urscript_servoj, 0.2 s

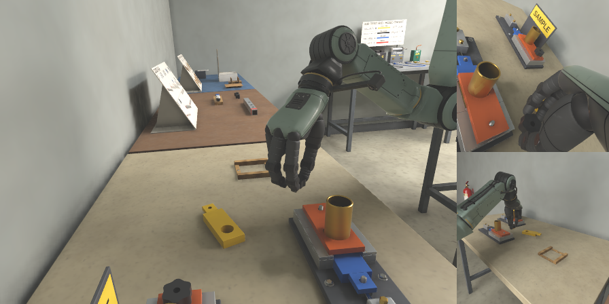R joints -28 0 123 16 -86 -22, 451 277 99, 3 3 -100, 60 80 4, 27, tips 19 33 149, 32 78 150, 7 80 149, -13 52 67. Torso joints 705. Camera 461 799 351, 21 -91 -35, -98 -20 -6
servoj([-0.4814, -0.0006, 2.1387, 0.2736, -1.5019, -0.3809])
rq_move(196)
set_thumb([0.019, 0.033, 0.149])
set_index([0.032, 0.078, 0.150])
set_middle([0.007, 0.080, 0.149])
set_ring([-0.013, 0.052, 0.067])
set_torso([0.705])

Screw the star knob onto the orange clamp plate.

servoj([-0.5332, -0.0359, 2.1597, 0.3180, -1.5046, -0.4179])
rq_move(229)
set_thumb([0.024, 0.071, 0.134])
set_index([0.029, 0.059, 0.143])
set_middle([0.007, 0.062, 0.141])
set_ring([-0.013, 0.052, 0.068])
